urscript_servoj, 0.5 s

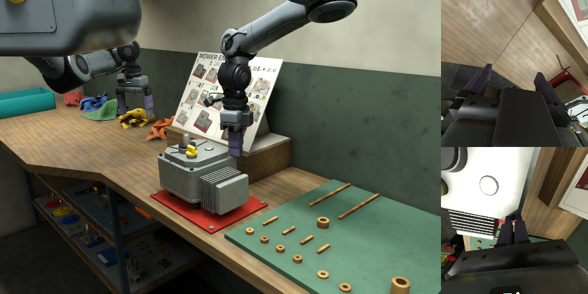R joints 75 36 -105 98 -68 -15 -114, 433 -183 145, -1 0 -100, 100 -9 -1, 9. L joints 41 -7 25 58 -79 -111 62, 590 229 192, 0 0 -100, 0 -100 0, 94. Torso joints 658. Base. Camera -512 -499 521, 88 34 -34, 34 -94 -4
servoj([1.3160, 0.6264, -1.8324, 1.7085, -1.1905, -0.2540, -1.9868]) # right
rq_move(231) # right
servoj([0.7087, -0.1149, 0.4356, 1.0128, -1.3740, -1.9392, 1.0864]) # left
rq_move(0) # left
set_torso([0.658])
set_base([0.000, 0.000, 0.0000])

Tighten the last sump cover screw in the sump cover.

servoj([1.3294, 0.6195, -1.8520, 1.7053, -1.1785, -0.2449, -2.0961]) # right
rq_move(190) # right
servoj([0.7085, -0.1140, 0.4340, 1.0122, -1.3740, -1.9378, 1.0872]) # left
set_base([0.000, 0.000, -0.0002])
